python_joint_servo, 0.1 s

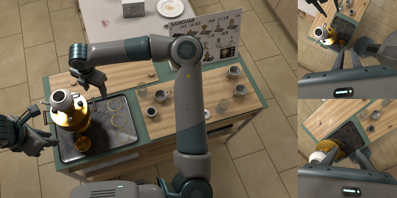R joints 115 18 -100 99 -67 84 121, 559 -14 359, 1 0 -100, -68 -73 -1, 75. L joints 133 47 -82 133 -50 85 -144, 354 150 497, 14 -20 -97, -82 -58 0, 26. Torso joints 752. Base. Camera 52 -95 1294, 40 -12 -91, -29 -96 0
right.servo_j([2.009, 0.307, -1.752, 1.722, -1.172, 1.468, 2.104])
right.gripper.move(0.075)
left.servo_j([2.318, 0.826, -1.433, 2.324, -0.872, 1.489, -2.510])
left.gripper.move(0.026)
torso.move(0.752)
base.move(0.000, 0.000, 0.000)

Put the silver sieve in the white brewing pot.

right.servo_j([1.996, 0.462, -1.790, 1.871, -1.219, 1.442, 2.110])
left.servo_j([2.320, 0.824, -1.433, 2.323, -0.872, 1.491, -2.510])
